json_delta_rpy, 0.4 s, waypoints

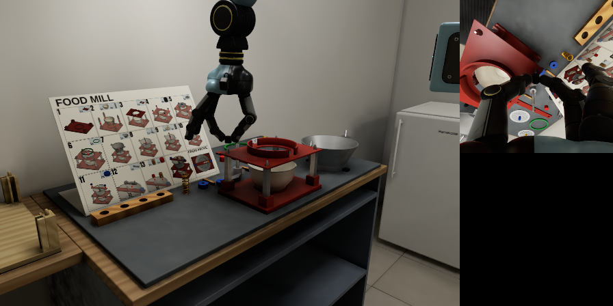R 609 -29 180, 4 1 -100, 95 31 5, 12, tips 0 -20 175, 30 94 176, 0 16 177, -30 95 176. Base. Camera 175 722 393, 47 -83 -29, -87 -50 0

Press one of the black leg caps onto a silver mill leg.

{"arm": {"position": {"x": -0.2, "y": 1.2, "z": -2.3}, "rotation": {"roll": 0.0, "pitch": 0.0, "yaw": -0.1}, "grip": 0.00, "thumb": {"thumb_x": 0.0, "thumb_y": 6.8, "thumb_z": -2.2}, "index": {"index_x": 0.0, "index_y": 0.1, "index_z": -0.1}, "middle": {"middle_x": 0.0, "middle_y": -10.2, "middle_z": -4.4}, "ring": {"ring_x": 0.0, "ring_y": -0.4, "ring_z": 0.2}}}
